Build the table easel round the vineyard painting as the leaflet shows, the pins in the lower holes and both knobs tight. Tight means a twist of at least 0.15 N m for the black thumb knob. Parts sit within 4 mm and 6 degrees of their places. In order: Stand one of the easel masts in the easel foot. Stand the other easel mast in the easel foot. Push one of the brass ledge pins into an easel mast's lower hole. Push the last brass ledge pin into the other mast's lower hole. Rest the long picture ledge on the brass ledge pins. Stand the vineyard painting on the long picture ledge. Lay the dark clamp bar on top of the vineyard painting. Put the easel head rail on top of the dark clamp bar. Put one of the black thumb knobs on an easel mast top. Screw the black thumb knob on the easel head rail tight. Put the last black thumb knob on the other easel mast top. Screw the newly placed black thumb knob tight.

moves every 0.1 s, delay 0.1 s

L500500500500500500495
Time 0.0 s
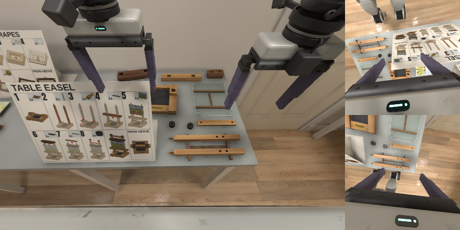C554 R553573311500600500600500502128e615537283 L468567319500600500400500498128e401516290 E500554

R507495494e507493493 L503502500500498500500
R518488485499502500500e518483481 L508506499499494499484e501501501
R528487475e527478466 L514511498498490498500e506505505
R534493467500500501500e533480452 L520515497497486497489e509508507
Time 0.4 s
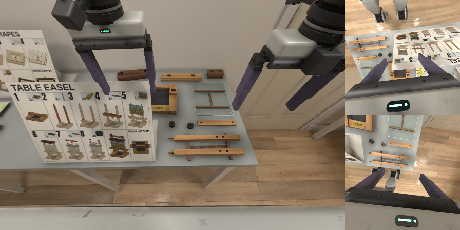C554 R560569305500600500600500500128e622531275 L472570319502600499401501490112e403517291 E500554

R534501462e532490446 L524518497496484496500e510509507
R531508459500499500500 L525519497496483496489
R525511464 L524519498497483496500
R519509473 L524519498497483496489
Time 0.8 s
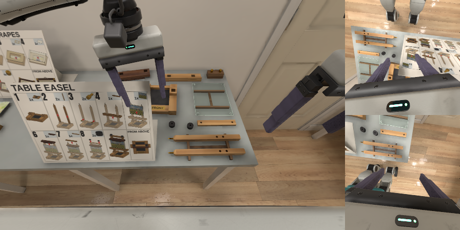C554 R574572287499600501600501501128e634530252 L483579318509599494408506462080e408521295 E500554

R512505484 L524518498497483496500
R505502493 L524519498496483496489
L524519498496483496500
L524519499497483496489
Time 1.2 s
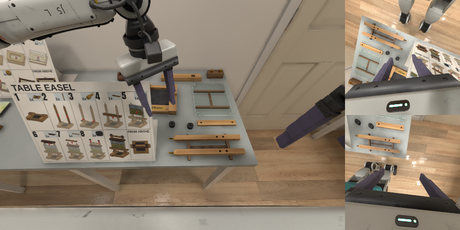C554 R576573284499600500600501501128e636531245 L493586317515598492419507441068e412526297 E500554

L524518499497483496500
L524518498497483496492
L525518498497483496500
L525518498497483496494
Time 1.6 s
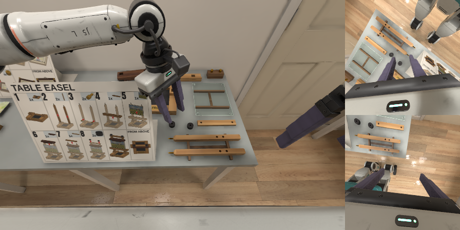C554 R576573284500600500600500501128e636531246 L504594317523597492438508422049e417531299 E500554

L524518499497483495500
L524518499497483495497
L524518499497483496500
L524518499496483496500
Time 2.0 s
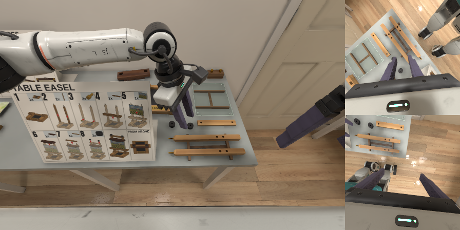C554 R576573284500600500600500501128e636531246 L514602316530595494460507408040e421536301 E500554

L524518499496483496500e511509502
L524518499497483496500
L524518499497483496500
L523518499497483496500
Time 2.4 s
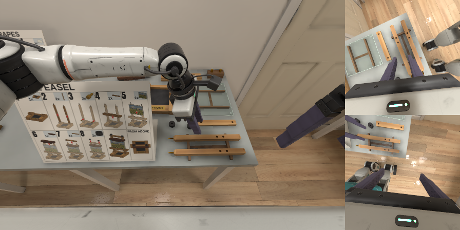C554 R576572284500600500600500501128e636530246 L525610316537593497486503401040e427540301 E500554

L520515499497486496500
L515512499498489497500
L509507500499493499500
hold
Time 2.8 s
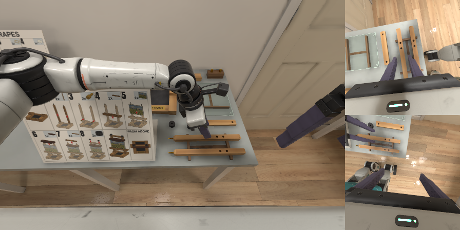C554 R576572284500600500600500501128e636530246 L532616316540591501503500400040e431544302 E500554

hold
L500501500
L504507500
L507515500
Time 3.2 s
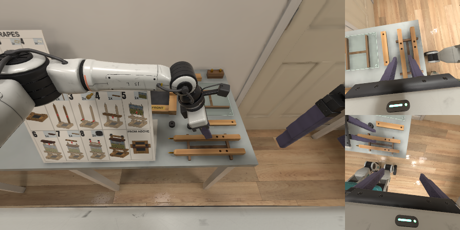C554 R576572284500600500600500501128e636530246 L532617316540591501503500400040e432545302 E500554

L510522501
L512526501501500499500
L511526500
L510522500
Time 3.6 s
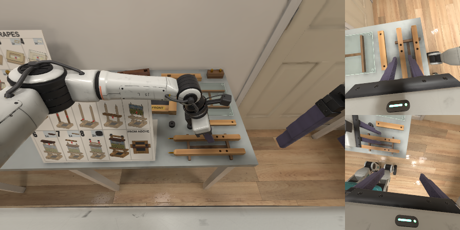C554 R576572284500600500600500501128e636530246 L538629316541591501503500400040e437551301 E500554

L507517500
L505512500
L503506501
hold
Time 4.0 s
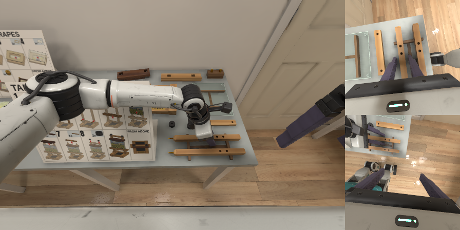C554 R576572284500600500600500501128e636530246 L540633316541591502503500400040e440554300 E500554

hold
hold
L500500500500500500460
hold
hold
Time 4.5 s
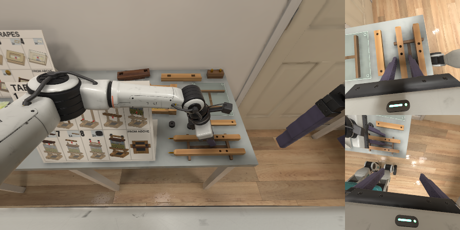C554 R576572284500600500600500501128e636530246 L540633316541591502503501400027e440554300 E500554

hold
hold
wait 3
L500490500
L499480501
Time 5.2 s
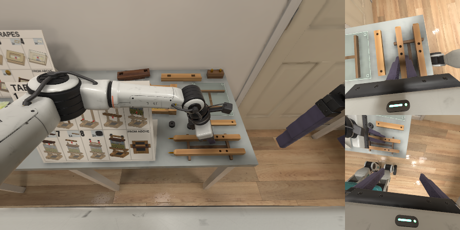C554 R576572284500600500600500501128e636530246 L540631316541591502503500400019e440553300 E500554

L497473504502502502500
L495471508505504505500
L492475513508507508500
L489482518510509510500
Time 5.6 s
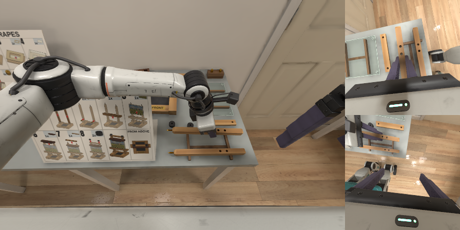C554 R576572284500600500600500501128e636530246 L537619321533594507495509401019e441545302 E500554

L488485521511510511500
L488485521511510511500
L487485521512510511500
L487486521512510511500
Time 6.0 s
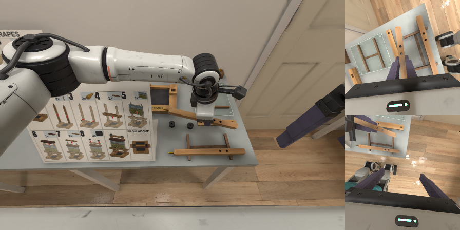C554 R576572284500600500600500501128e636530246 L532613329521596518479522405019e445536303 E500554

L487486521512509511500
L487486521512510511500
L486486521511510511500
L486486521511510511500
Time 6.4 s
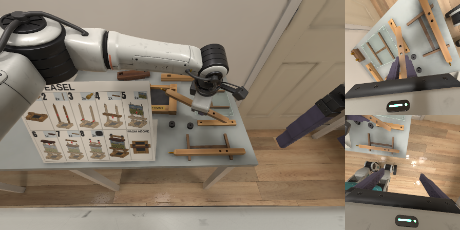C554 R576572284500600500600500501128e636530246 L526607338509594532461533414019e448529302 E500554

L486487521512510510500
L485487520512510510500
L485487520511510511500
L485488520511510511500
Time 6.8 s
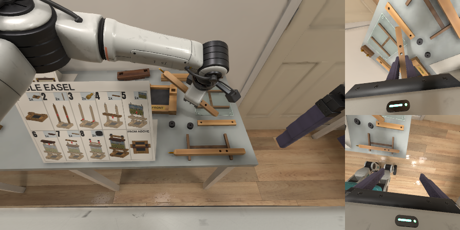C554 R576572284500600500600500501128e636530246 L519602347500588547442538428019e448523302 E500554

L486488520511511511500
L486488520511511511500
L486489520511510511500
L486490520511510511500
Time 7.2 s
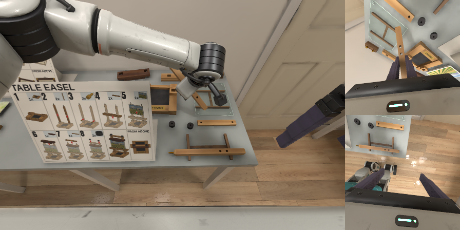C554 R576572284500600500600500501128e636530246 L513597355495579561425538445019e447518301 E500554

L487491519510511511500
L488491519510511511500
L489492519510511511500
L490493519510511511500
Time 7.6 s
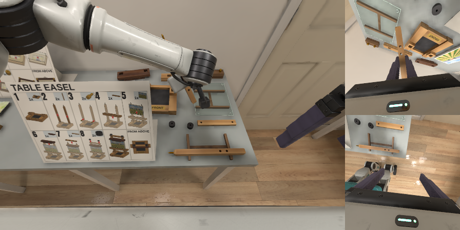C554 R576572284500600500600500501128e636530246 L508593364494568573412531464019e446515300 E500554

L489494519510510511500
L490495518510511511500e500495499
L491496517510511512500e500495499
L491495517509511512500e499496499
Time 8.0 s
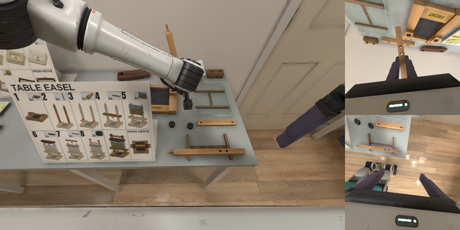C554 R576573284500600500600500501128e636531246 L503591373496553585402516486019e445513300 E500554

L491496518509511512500
L492496517509510511500
L494496514508508509500
L496497510505506506500
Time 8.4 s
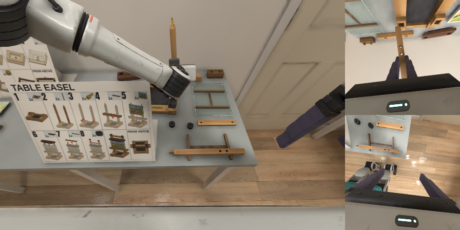C554 R576573284500600500600500501128e636530246 L499589379501543590400501501019e444512300 E500554

L497498505503504503500
hold
hold
hold
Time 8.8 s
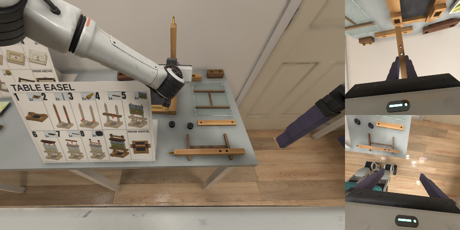C554 R576573284500600500600500501128e636530246 L499589380503541591400500503019e443512300 E500554

L500503499500499500500
L500506499
L500510499
L500511499
L500511500
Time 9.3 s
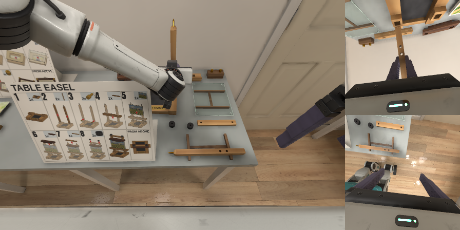C554 R576573284500600500600500501128e636530246 L499593380502541591400500503019e444515300 E500554

L500511500
L500509500
L500505500
hold
